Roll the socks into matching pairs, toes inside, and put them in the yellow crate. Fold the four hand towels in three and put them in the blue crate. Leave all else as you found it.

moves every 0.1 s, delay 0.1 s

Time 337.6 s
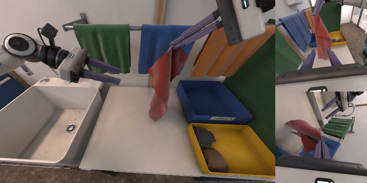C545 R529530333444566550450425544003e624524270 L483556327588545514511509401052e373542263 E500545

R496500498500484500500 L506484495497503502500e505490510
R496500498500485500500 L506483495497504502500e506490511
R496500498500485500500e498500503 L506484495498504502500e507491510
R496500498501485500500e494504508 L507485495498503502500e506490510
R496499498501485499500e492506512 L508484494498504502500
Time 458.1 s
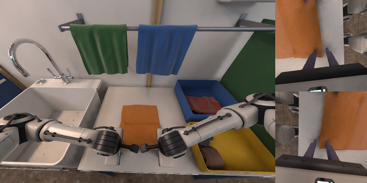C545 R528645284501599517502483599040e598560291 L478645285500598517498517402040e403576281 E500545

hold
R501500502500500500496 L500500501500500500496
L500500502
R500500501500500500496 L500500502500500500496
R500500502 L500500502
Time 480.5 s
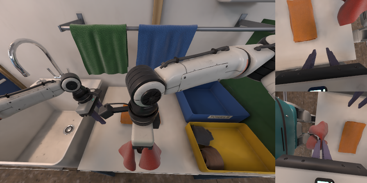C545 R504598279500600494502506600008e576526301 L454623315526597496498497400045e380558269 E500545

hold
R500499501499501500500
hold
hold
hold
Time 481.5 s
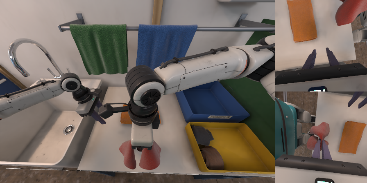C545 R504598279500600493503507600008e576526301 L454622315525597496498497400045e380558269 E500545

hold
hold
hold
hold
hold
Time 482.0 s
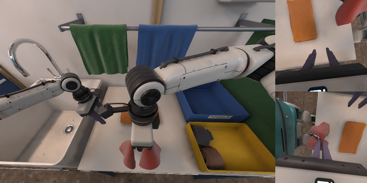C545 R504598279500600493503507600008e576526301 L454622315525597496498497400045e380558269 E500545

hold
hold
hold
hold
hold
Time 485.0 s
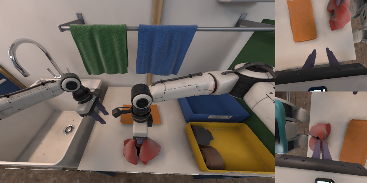C545 R503621287500599483502517598008e577542302 L454622315525597496498497400045e380558269 E500545

R500518518498500501500e498507500
R500518518498500500500
R500518518498500500500
R501518517
R501515517499501500500
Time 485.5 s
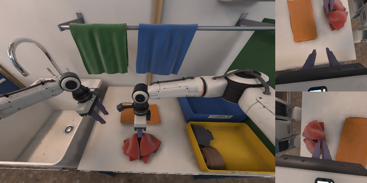C545 R504632297500598478502522597008e576547302 L454622315526597496498497400045e380558269 E500545

R500511516
R500510516499500500500
R501510516
R501510516
R500509515
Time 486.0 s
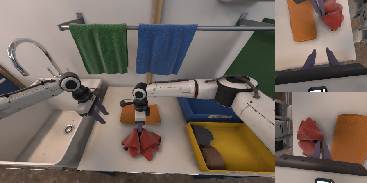C545 R504638307500597476502524597008e573551302 L454622315525597496498497400045e380558269 E500545

R500505509499500500500
hold
hold
R500500500
R500500501500500500540 L500500500500500499506
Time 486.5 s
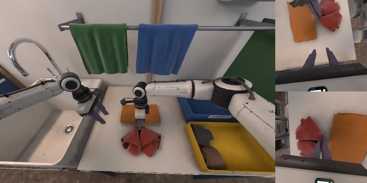C545 R504640310500597476502524597008e572553302 L454622315525597496498497400045e380558269 E500545

R500500500500500500540
R500500500500500500540 L500500500500500500500
R500500500500500500540
R500500500500500500520
hold
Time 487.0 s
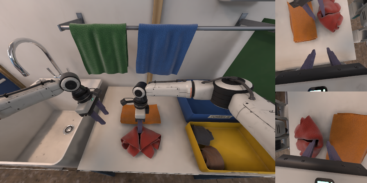C545 R504640310500597476502524597048e572553302 L454622315526596496498497400051e380558269 E500545

hold
hold
R500498500 L501500500
R500487503 L505502500501500499500
R501476506 L509503500503500498500
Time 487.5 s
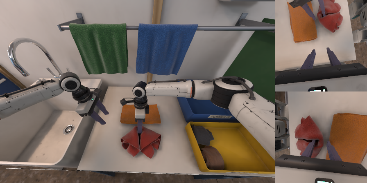C545 R504639310500597476502524597050e572553302 L455622315526596496498497400051e380558269 E500545

R500471508e501483502 L511504500504500498500
R501472507e501481502 L511504501503500498500
R506481507504500497500e503484501 L513505501504500497500
R513491506508500494500e505488500 L515506502504500497500
R515495505510499493500e504488500 L515505502504500498500
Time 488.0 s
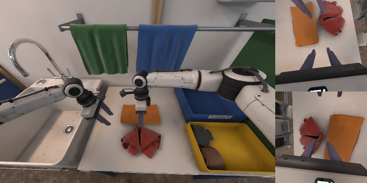C545 R506627314503598480503520598050e573545303 L461625316530595503498504400051e381560269 E500545

R515496505510499493500e504485500 L516506502505500498500
R515496505510499493500e501486501 L516506502505500497500
R515497505510499493500 L515506501504500497500
R516505504510500493500 L515508501504500498500
R517514503509501493500 L514511502504500498500
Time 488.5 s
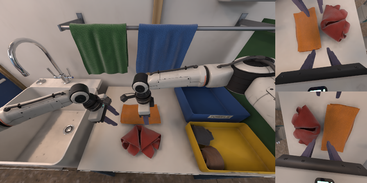C545 R514624317516599501502499600050e575538303 L470628317535593511498512401051e383564270 E500545

R518519502508501492500 L513512502504500498500
R518519503508500492500 L512512502504501498500
R517518503509500493500 L513512502504501499500
R516516502508501494500 L512512502504500499500
R510510501505500496500 L508507501
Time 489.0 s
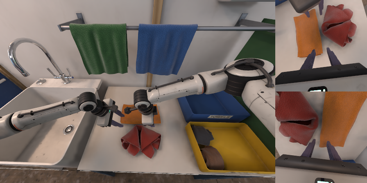C545 R524634319529594517502482598050e573540303 L478635318537591517497520402051e386569271 E500545

hold
hold
hold
hold
R502505502 L502505502
R504511504 L504511503
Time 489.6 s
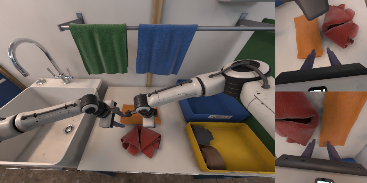C545 R526636319531593520502479598050e572541303 L479636318538591519498521402051e387570271 E500545

R505513505 L505513503
R504512504 L505512502
R503509502 L504508502
R502505501 L502505502
R501504501 L501504501
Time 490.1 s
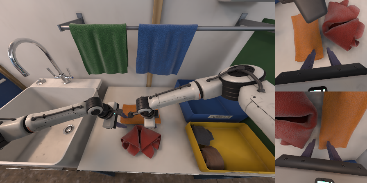C545 R528642321532593519502479598050e573544303 L481642320538591519498521402051e390573272 E500545

R501504501 L501504500
hold
L501502500
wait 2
R500502501500501500495 L501502501500500500495
R500502502 L501501502
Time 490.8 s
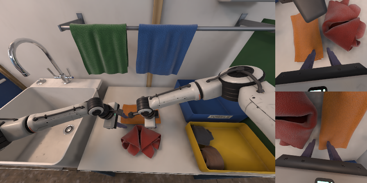C545 R528643321531593519502479598050e573545303 L482643320538591519498521402050e390574272 E500545

R500502503
R500501504501500500495 L501501503500500499495
hold
R500500502500500500495 L500500502500500500495
R500500502 L500500502
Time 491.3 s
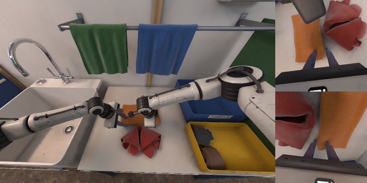C545 R528643322532593519502479598040e573545303 L482643321538591518498521402040e391574272 E500545

R500500502500500500495 L500500502500500500495
R500500502 L500500502
R500500502500500500495 L500500502500500500495
R500500502 L500500502
R500500502500500500495 L500500502500500500495
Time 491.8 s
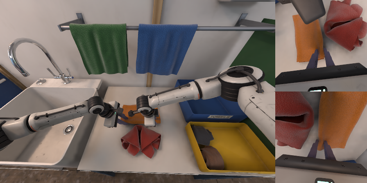C545 R528643323532593519502479598025e573545303 L482643322538591519498521402025e391574273 E500545

L500500502
R500501502500500500495 L500500502500500500495
R501500503 L500500503
R501500502500500500495 L500501502500500500495
R500501502 L500501502
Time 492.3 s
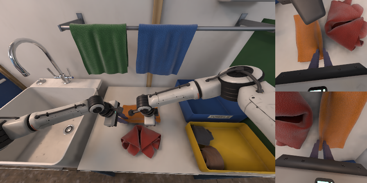C545 R528643324532593519502479598016e573545303 L482642323538591519498521402016e391574273 E500545

R500501502500500500496 L500501502500500500496
R500501502 L500501502
R501500503500500500497 L500501502500499500496
L500500503
R501501502500500500497 L499501503500500501505
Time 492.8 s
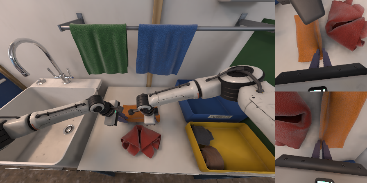C545 R528642325532593519502479598009e573545303 L482642324539590519498521402013e392574274 E500545

R501501503
L499501502
R501502502 L499501503
R501502503 L499501503500500500505
hold
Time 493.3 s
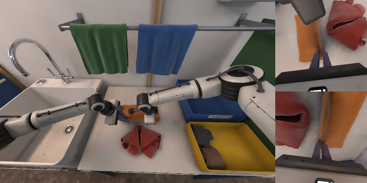C545 R528642326531593519502479598007e573545303 L482642325538591519498521402012e392573274 E500545

hold
hold
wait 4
R501494502500500500497e501493500 L499495503500500500504
R501487503501500500504e502488500 L500487504501500500500
R501484503 L500484504
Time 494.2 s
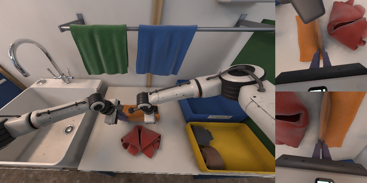C545 R528641327531593520502479598007e573545303 L482641326539590519498522402011e392574274 E500545

R500483503502500499500 L500483504502499500504
R500483503 L500482504
R500482504502500500500 L500482504502500500500
R500478506504500500500 L501479506503500500500
R500474507505500500500 L501474508505500500500
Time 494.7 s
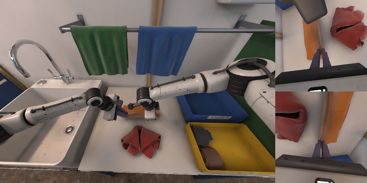C545 R528632328531592523502475597007e575539303 L482632328538590523498525403010e391570275 E500545

R500472508506500499500 L500472509506500500500
R501472509506500499500e501481498 L500472509506500500504
R500472509506500499500 L500472510506500500500e498490506
R500472508506500500500 L501472509506500500500
R500468504507500500500 L500468505507500500504
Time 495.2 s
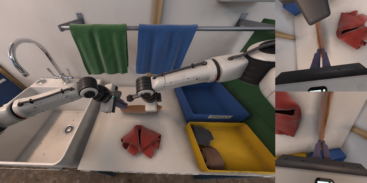C545 R528615333532589533502464593007e576528302 L482614333538586533498536407008e390564277 E500545

R501463501508500499500 L500463502508500500500
R500461499509500499500 L500461501509500500500
R500462498509501499500e501476494 L500462501509500500500
R500465497508501499500 L500465498507500500500
R500468495506500500500 L500468496506500499500
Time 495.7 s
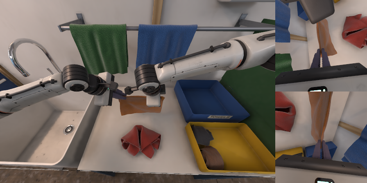C545 R528594333532582547502450586007e578517299 L482594334538580546498551414008e388557278 E500545

R500470494505500500500 L500470495505500499500
R500472495505500499500 L500472495505501500504
R500483497 L500483498
L500495500501500500500
hold
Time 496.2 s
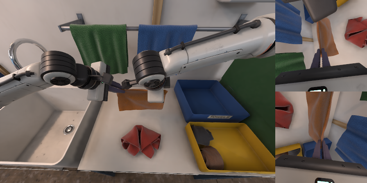C545 R528581331532578554501443582007e579509296 L482581332539576552498557418007e387552279 E500545

R501501500501500500500
L500500500500500500504
R500500500
hold
hold
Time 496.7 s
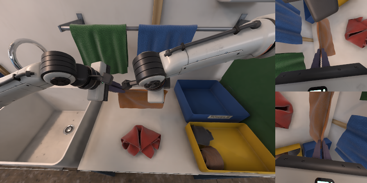C545 R528581331532578554501442582007e579509296 L482581332539576552498558418006e387552279 E500545

hold
hold
hold
hold
hold
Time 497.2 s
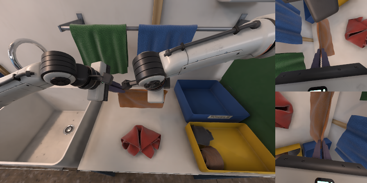C545 R528581331532578554501443582007e579509296 L482581332539576552498558418006e387552279 E500545

hold
hold
hold
hold
hold
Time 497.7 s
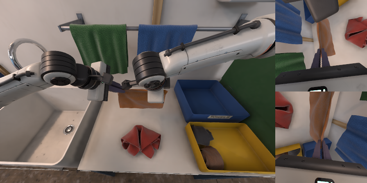C545 R528581331532578554501443582007e579509296 L482581332539576552498558418006e387552279 E500545

hold
hold
hold
hold
hold
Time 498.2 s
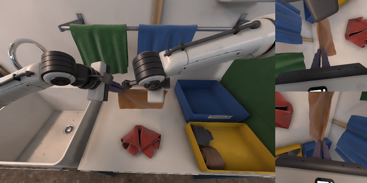C545 R528581331532578554501443582007e579509296 L482581332539576552498558418006e387552279 E500545

hold
hold
hold
hold
hold
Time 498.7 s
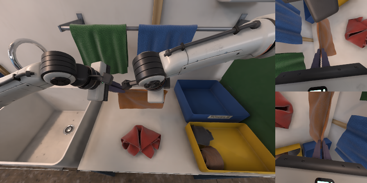C545 R528581331532578554501443582007e579509296 L482581332539576552498558418006e387552279 E500545

B500500498
B500500490
B500500476
R502500500 B500500461
R502500500500501500500 L501500500 B500500449
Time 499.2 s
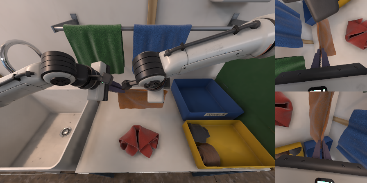C545 R528581331532578554501442582007e578509297 L482581332539576552498558418006e386552277 E500545

L501500500 B500500440
R501500500 L501500500 B500500433
B500500430
B500500431
B500500435
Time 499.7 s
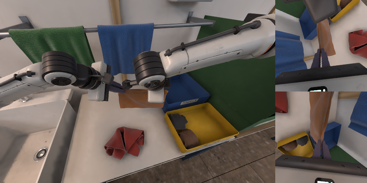C545 R529581331533578554502443582007e577509298 L483581332539576552498557418006e385552276 E500545

B500500442
B500500453
L499500499 B500500465
R499500500 B500500479
L498500500
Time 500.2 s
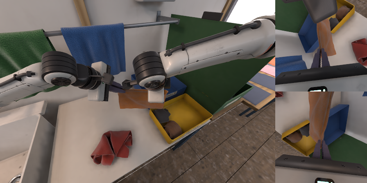C545 R528581331532578554502443582006e578509297 L483581332539576552498557418006e386552278 E500545

R499500500 L498500500
R499500500
hold
hold
R500500500
hold
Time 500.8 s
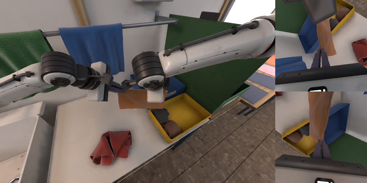C545 R528581331533578554502443582006e579509296 L482581332539576552498558418006e386552278 E500545

hold
R507499515501497500500 L507499510501497500500
R514499531503493500500 L514499521503494500500
R518500537503492501500 L518499525503493501500
R516499536504492501500 L517498525504492501500
R515498535504493500500 L516498524504492500500
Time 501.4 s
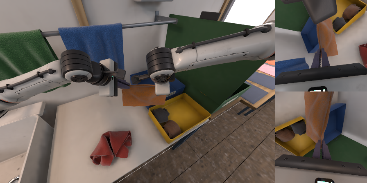C545 R534581344527576559494440580006e586511294 L488581341534574558505560420006e394553285 E500545

R515497536504493500500e520503492 L516498523504493500500
R515498536504492500500e519503492 L517499524504493500500
R515498535504492501500e518506493 L517498524504493500500
R515498535504493501500 L517498524503493501500
R514498535503493501500 L517498524503493501500
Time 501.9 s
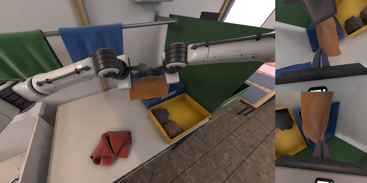C545 R542580364518572567484435574006e597514291 L498580354524570567515565426006e409553294 E500545

R514500533503493501500 L516500522503493500500
R513501530503494501500 L515502520503494500500
R512502528503495500500 L515501520503495500500
R513502527502495500500 L515501521503495500500
R513501528502495501500e504506499 L515502521502495500500
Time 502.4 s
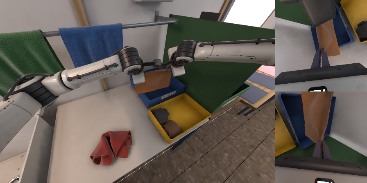C545 R549581381509569571477432569006e602519289 L507581367516568572523568431006e424552299 E500545

R512501528502495501504e501503500 L515502520502495500500
R512502528502495501500 L515502520502495500500
R512502528503495500500 L515501520502495501500
R512502528503495500500 L516502520502495501500
R511503526502495501500 L515503520503496500500
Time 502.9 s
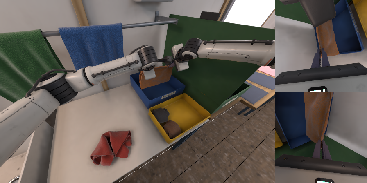C545 R556582397502567574471429565006e603523290 L515582378507566575528571435006e439551302 E500545

R505509521 L507509517502497500500
R499516516501499500500 L499516514
R496519513500499499500 L496520513500500499500
R495520513 L496521513
R496520513 L496520512
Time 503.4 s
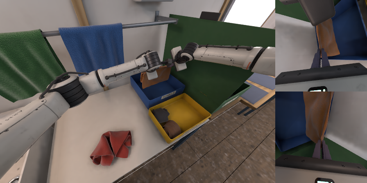C545 R557590407498567574469429563006e598529294 L517589387505565576530572437006e448553301 E500545

R496520513 L496520512500499500500
R496519513 L496520512
R496519513500499500500 L497519513500499499500e506502499
R496519513 L497519513e505503498
R496518512500500499500 L497518511
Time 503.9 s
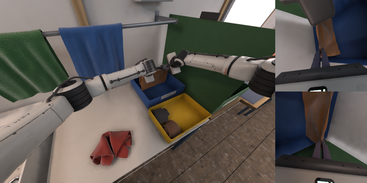C545 R555601415497567574468429563006e590537298 L515601394504565576532571437006e450556300 E500545

R498511507500500499500 L497512506
R499503502 L499503502500500500500
hold
R500500500
hold
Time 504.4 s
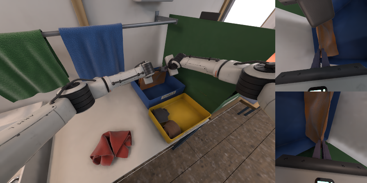C545 R554605417498567574468429563006e584541300 L514605397504565576531571437006e452558299 E500545

hold
hold
R500499500 L499499500
R500499501500499500500
hold
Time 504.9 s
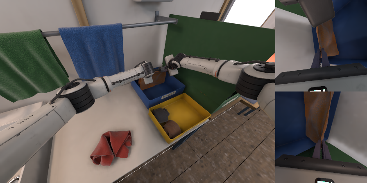C545 R554605417498567574468429563006e584541300 L514605397504565576531571437006e452558299 E500545

hold
R500500500
hold
hold
hold
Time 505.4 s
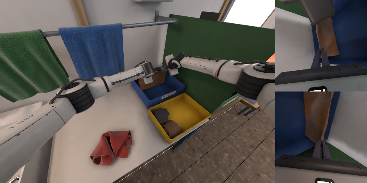C545 R554605418497567574468429563006e584541300 L514605397504565576531571437006e452558299 E500545

hold
hold
hold
hold
hold
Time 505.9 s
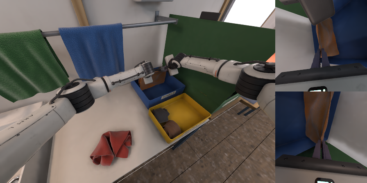C545 R554605418497567574468429563006e584541300 L514605397504565576531571437006e452558299 E500545

hold
hold
hold
hold
hold
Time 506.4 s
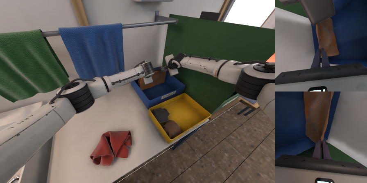C545 R554605418497567574468429563006e584541300 L514605397504565576531571437006e452558299 E500545

hold
hold
hold
hold
hold
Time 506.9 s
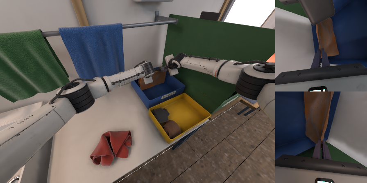C545 R554605418497567574468429563006e584541300 L514605397504565576531571437006e452558299 E500545

hold
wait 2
R497499506503500501500 L497499507503499501500
R493499513506500503500 L493499513506500502500
R492500515507500503500 L492499515507500503500
R492499515507500503500 L492499515507500503500
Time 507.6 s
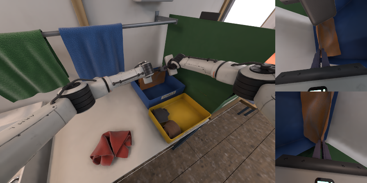C545 R552604420495564577469426560006e582543301 L512604400503562578530574440006e452558299 E500545

R493498516507500503500 L493498515507500503500
R494500513506500503500 L494499513506500503500
R499504503503500501500e497501501 L499505502502500501500
R504509492498500499500 L504510491498500499500
R508511487495500498500 L506512487496500498500
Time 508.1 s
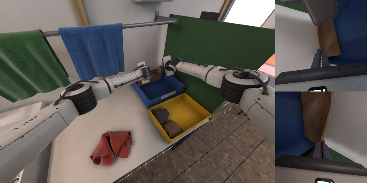C545 R549605426493556583473419552006e577547302 L509605406500555584527581447006e454559298 E500545

R507513486494500497500 L507512486495499497500
R507514486494500496500 L507513486493500497500
R508515485493500496500 L507515485492500497500
R508515484492500496500 L507516485492500496500
R508516484491500496500 L508516484492500495500
